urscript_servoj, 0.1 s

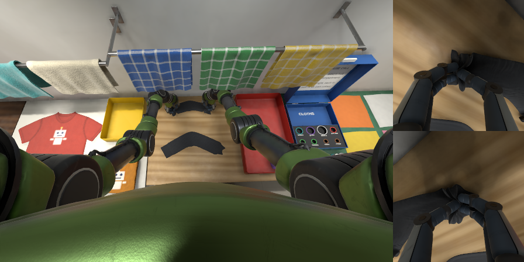R joints -9 31 35 41 -51 102, 626 -81 16, -2 -4 -100, -42 -91 4, 0, tips 0 -6 141, 12 8 144, -12 8 144. L joints -1 22 50 39 -57 104, 604 160 17, -2 3 -100, 50 -86 -4, 0, tips 0 6 142, 12 -9 144, -12 -10 145. Torso joints 756. Base. Head 0 69. Camera 90 0 955, 36 0 -93, 0 -100 0
servoj([-0.1596, 0.5439, 0.6088, 0.7167, -0.8815, 1.7721]) # right
rq_move(255) # right
set_thumb([0.000, -0.006, 0.141]) # right
set_index([0.012, 0.008, 0.144]) # right
set_middle([-0.012, 0.008, 0.144]) # right
servoj([-0.0166, 0.3905, 0.8675, 0.6725, -0.9946, 1.8166]) # left
rq_move(255) # left
set_thumb([0.000, 0.006, 0.142]) # left
set_index([0.012, -0.009, 0.144]) # left
set_middle([-0.012, -0.010, 0.145]) # left
set_torso([0.756])
set_base([0.000, 0.000, 0.0000])
set_head([0.0005, 1.1991])

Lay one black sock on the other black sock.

servoj([-0.1497, 0.4547, 0.8145, 0.6995, -0.9710, 1.8373]) # right
set_thumb([0.000, 0.004, 0.137]) # right
set_index([0.012, 0.000, 0.141]) # right
set_middle([-0.012, 0.000, 0.141]) # right
servoj([-0.0062, 0.3304, 1.0083, 0.6819, -1.0588, 1.8383]) # left
set_thumb([0.000, -0.003, 0.137]) # left
set_index([0.012, 0.001, 0.140]) # left
set_middle([-0.012, 0.001, 0.141]) # left
set_head([0.0025, 1.1971])
